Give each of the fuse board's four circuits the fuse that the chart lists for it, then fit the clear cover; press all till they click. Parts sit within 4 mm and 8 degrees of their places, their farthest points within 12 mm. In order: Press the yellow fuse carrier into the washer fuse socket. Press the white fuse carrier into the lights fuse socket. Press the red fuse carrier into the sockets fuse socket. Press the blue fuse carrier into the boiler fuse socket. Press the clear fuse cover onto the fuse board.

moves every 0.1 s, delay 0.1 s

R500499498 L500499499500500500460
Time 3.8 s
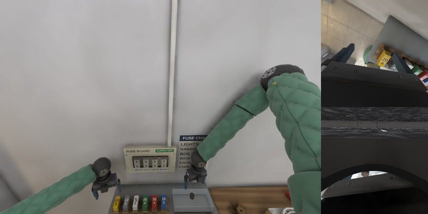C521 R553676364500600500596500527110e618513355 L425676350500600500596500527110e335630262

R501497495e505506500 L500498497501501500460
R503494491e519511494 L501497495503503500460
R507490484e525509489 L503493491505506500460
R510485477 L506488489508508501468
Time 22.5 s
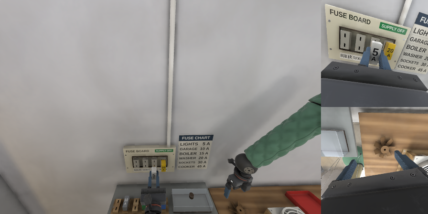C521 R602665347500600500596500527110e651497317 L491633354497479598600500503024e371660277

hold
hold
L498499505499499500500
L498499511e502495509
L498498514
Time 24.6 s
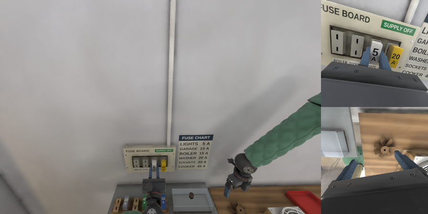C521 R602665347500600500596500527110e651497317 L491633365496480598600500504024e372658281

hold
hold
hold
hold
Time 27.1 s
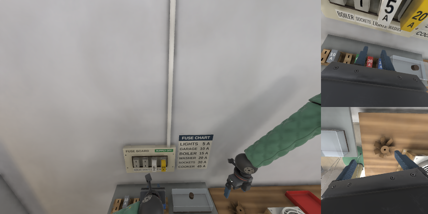C521 R602665347500600500596500527110e651497317 L491657349497566575600501503038e379665277

L499518493481500499500e511505502
L498518493481500500500
L498519493480500500500
L499522494480499499500
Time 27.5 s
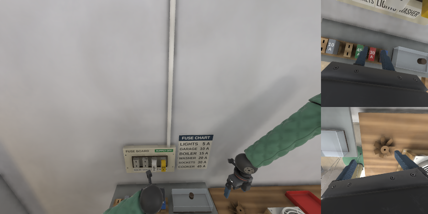C521 R602665347500600500596500527110e651497317 L490665346498584553600501503038e383668277

L499523496481499499500
L499525498482500500500
L499527499483500500500e511504501
L500528500486500499500e508504500
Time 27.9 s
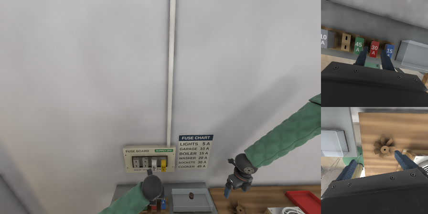C521 R602665347500600500596500527110e651497317 L490676346498596529600501503038e388671276

L499526500490500499500
L499521499
L499514498499500500500
L499508498
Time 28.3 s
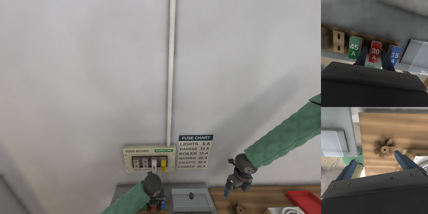C521 R602665347500600500596500527110e651497317 L490685346499598520600500503038e388673273

hold
hold
hold
L499498499500500500462
hold
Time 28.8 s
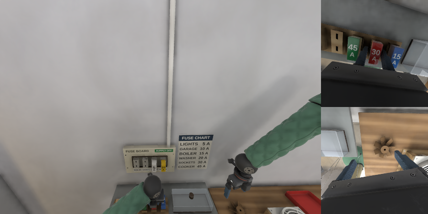C521 R602665347500600500596500527110e651497317 L490686346499598520600500503037e388673273

hold
L499499499
L499495499
L499489499
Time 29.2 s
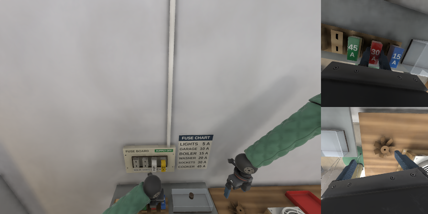C521 R602665347500600500596500527110e651497317 L490686346499598520600500503024e388673273

L499481499502500500500
L499475499505500500500
L500473499509500500500
L500475500514500501500
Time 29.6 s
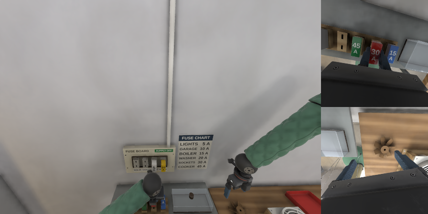C521 R602665347500600500596500527110e651497317 L490677346499596527600500503024e388671275

L499477501518500501500
L498477501520500501500
L496477501520500500500e485491501
L494478501519500500500
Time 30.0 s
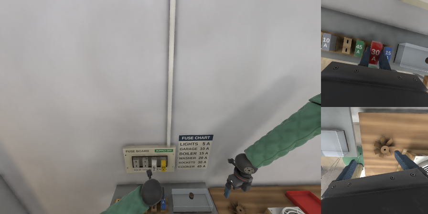C521 R602665347500600500596500527110e651497317 L489668347497586552600501504024e382668276

L493479502519500500500
L492480502519500501500
L491480502520500501500
L490480501520500500500e481491494
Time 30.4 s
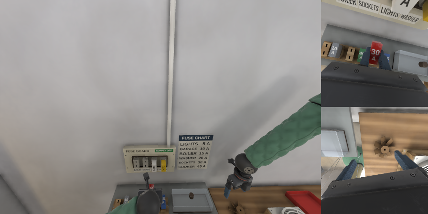C521 R602665347500600500596500527110e651497317 L486660348497568573600501504024e376666273

L490480501520501500500
L490479501519501501500
L490479501520500501500
L490479500520500500500e485494492
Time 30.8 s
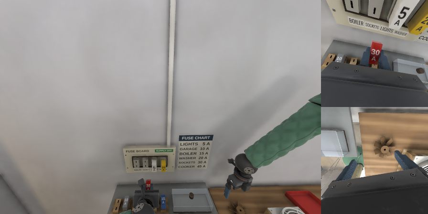C521 R602665347500600500596500527110e651497317 L483651349497546589600501504024e368663269

L491479500520500500500e485494492
L491479501520500501500e487494493
L493479503520500501500e490495494
L495481503520500500500e492496496
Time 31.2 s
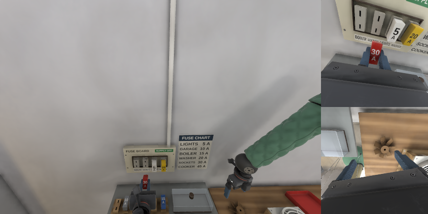C521 R602665347500600500596500527110e651497317 L479643350496519598600501504024e363661266

L496481504520500500500e495497498
L498481505519500500500e497498500
L499483505517500501500e498497502
L499486504514500501500e499497503
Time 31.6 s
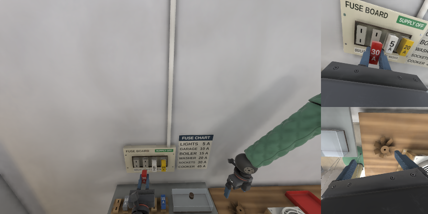C521 R602665347500600500596500527110e651497317 L479636353496492600600500504024e361660265

L499489502511500500500e499498503
L499492501508500500500
L499495500505500500500
hold
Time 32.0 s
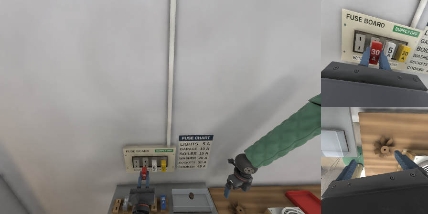C521 R602665347500600500596500527110e651497317 L479633354496480598600500504024e361659265

hold
L499499504
L498500509501501500500
L498500513
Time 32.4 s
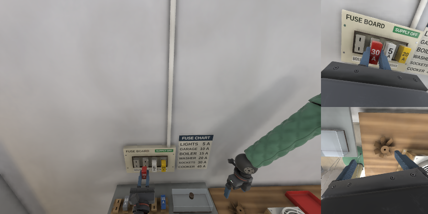C521 R602665347500600500596500527110e651497317 L478633356497479598600500503024e361659266

L498499513
L499498511e503497511
L499498509e504496511
L499499508e503497509
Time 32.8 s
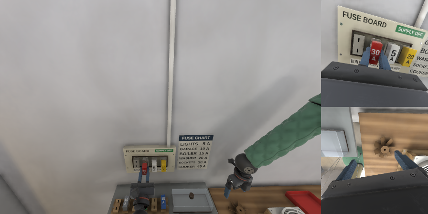C521 R602665347500600500596500527110e651497317 L478633361497479598600500503024e361658268

L499499508e503497507
L499499509e503498507
L499499510e503498507
L499499511e503498508
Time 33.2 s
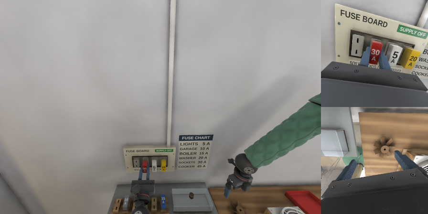C521 R602665347500600500596500527110e651497318 L478633364497479598600500503024e361657270

L499499512e503497508
Le503497507
hold
L499499504
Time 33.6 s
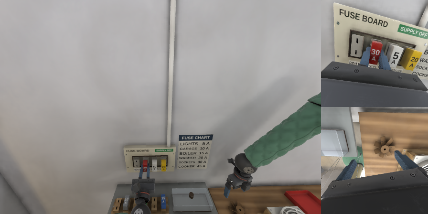C521 R603665348500600500596500527110e651498319 L478633366497479598600500503024e362657272

L499499500
L499499497
L499499496
hold
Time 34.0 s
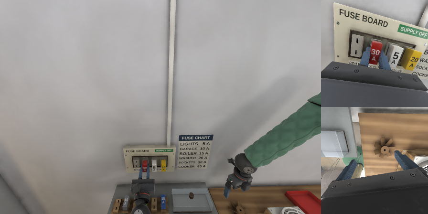C521 R602665347500600500596500527110e651497317 L478633364497479598600500503024e361657269

hold
hold
hold
hold
L499499496500500500514
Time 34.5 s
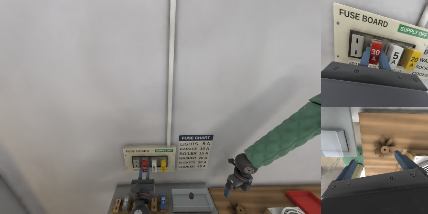C521 R602665347500600500596500527110e651497317 L478633364497479598600500503024e361657269

L499499497
hold
hold
L500500495498500500500
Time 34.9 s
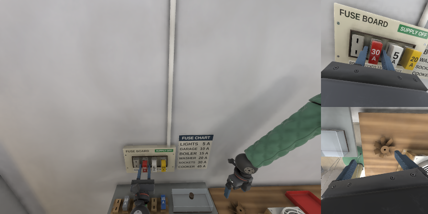C521 R602665347500600500596500527110e651497317 L478633364497479598600500503038e361657269

L500501492495500500500
L500502486492500499500e501500500
L500504481489500499500e501500499
L501506478486500500500e503503498
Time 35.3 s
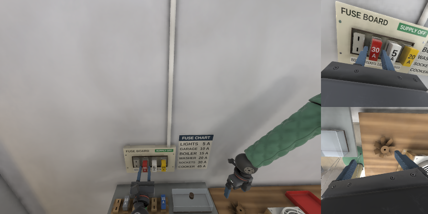C521 R602665347500600500596500527110e651497317 L478635359497490599600500503038e361658268

L503508478483500500500e506505499
L507511481481500499500e511506504
L510514486481500499500e515507508
L513518492481500500500e519508512
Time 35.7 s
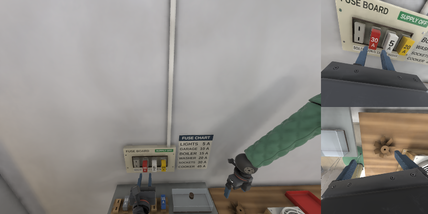C521 R602665347500600500596500527110e651497317 L481640352497516599600500503038e364660268

L515519495481499500500e522508514
L515519496481499499500e524508514
L515519495480500499500
L515519495480500499500
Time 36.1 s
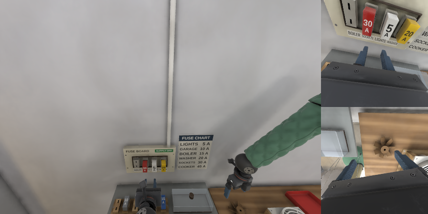C521 R602665347500600500596500527110e651497317 L487648350497542590600500503038e373664273

L516518494481500499500
L516519494480500500500e526508512
L515519494480500500500e525507512
L516518494480500499500e527508511
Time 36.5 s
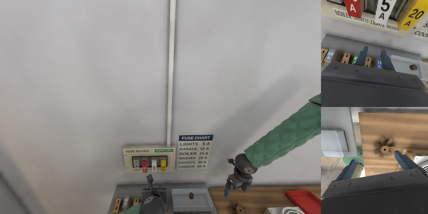C521 R602665347500600500596500527110e651497317 L494657349497566575600500503038e384668277

L515518494481500499500
L515518494481500500500
L514519494481500500500
L512521494480500499500
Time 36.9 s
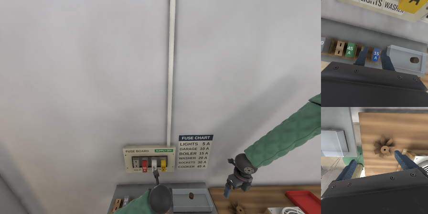C521 R602665347500600500596500527110e651497317 L501665347498584554600500503038e394672279

L509523496480500499500
L504525498482500499500
L501527499483500499500e513505499
L499528499487500500500
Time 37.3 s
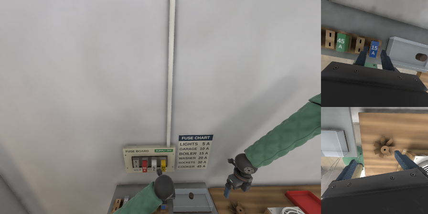C521 R602665347500600500596500527110e650497317 L503676346499596529600500503038e402676277

L499525500491500500500
L499522499495500500500
L500514499
L500507498
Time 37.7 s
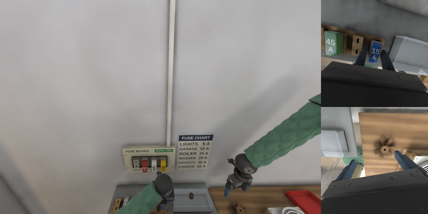C521 R602665347500600500596500527110e651497317 L503686346499598520600500503038e403678275

L499501499
hold
hold
L500499499500500500462
hold
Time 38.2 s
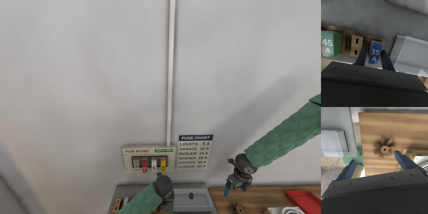C521 R602665347500600500596500527110e651497317 L503686346499598521600500503038e403678275

hold
L499498499
L499497499
L499492499
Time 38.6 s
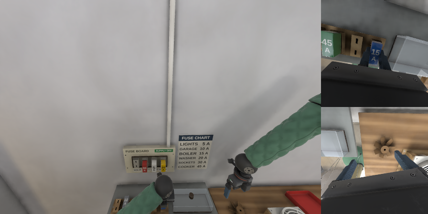C521 R602665347500600500596500527110e651497317 L503686346499598521600500503024e403678275

L499485499501500500500
L499477499503500500500
L500473499507500500500
L500473500512500500500
